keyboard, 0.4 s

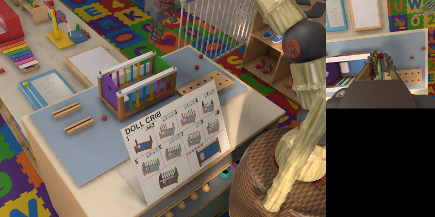R 11 794 1265, -13 97 19, 82 0 57, 19. Base. Camera 1037, 4 70 71, 100 -5 0

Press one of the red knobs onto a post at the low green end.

> a8 f10 s11 x19
